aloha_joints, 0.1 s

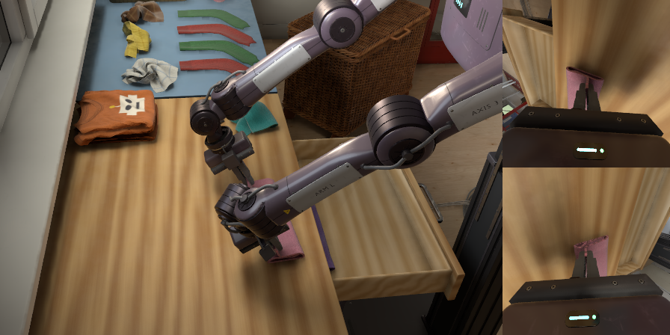R joints 45 -2 7 11 -2 -85 -93, 490 -182 792, -48 12 -87, -88 -9 47, 3. L joints 47 -8 -2 4 -42 -71 -36, 459 40 795, -44 -23 -87, 88 10 -47, 3. Torso joints 889. Base. Camera 645 842 1717, -12 -75 -65, -99 13 3
[0.828, -0.137, -0.028, 0.062, -0.734, -1.246, -0.621, 0.03, 0.793, -0.034, 0.116, 0.187, -0.035, -1.480, -1.627, 0.03, 0.889, 0.000, 0.000, 0.000]

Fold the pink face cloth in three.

[0.826, -0.136, -0.027, 0.065, -0.731, -1.247, -0.624, 0.00, 0.775, -0.038, 0.113, 0.216, -0.035, -1.492, -1.624, 0.00, 0.889, 0.000, 0.000, 0.000]
